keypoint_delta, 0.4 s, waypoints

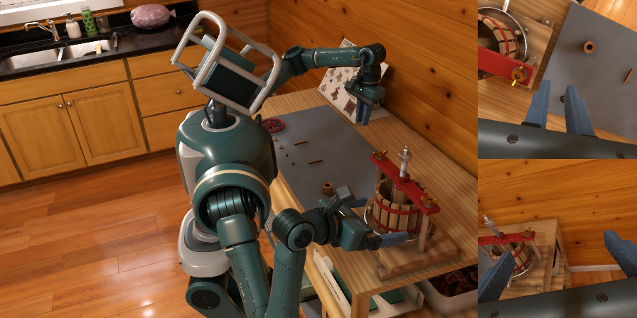R 222 608 652, 87 31 39, 41 0 -91, 110. L 320 692 1198, -9 99 -5, -42 0 91, 19. Base. Camera 1047, -6 55 83, 99 10 0

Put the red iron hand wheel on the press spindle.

R500500500500500500500500500 L473526572485497467516497493 B500500500
